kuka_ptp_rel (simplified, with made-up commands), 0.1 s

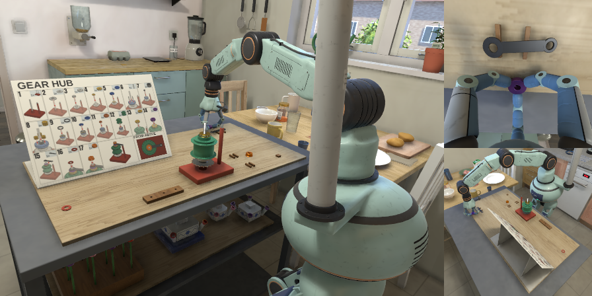R joints 17 63 48 3 61 -76, 634 -197 13, 1 0 -100, 53 85 1, 25, tips 0 -21 132, 17 9 132, -18 10 132. Torso joints 264. Base. Camera -295 715 466, 62 -68 -39, -71 -70 8

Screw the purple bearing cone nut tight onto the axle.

GRIP(9.6)
SET_thumb({thumb_x 0.0, thumb_y -1.7, thumb_z 1.1})
SET_index({index_x 1.9, index_y 0.8, index_z 2.7})
SET_middle({middle_x -3.0, middle_y 1.0, middle_z 2.6})
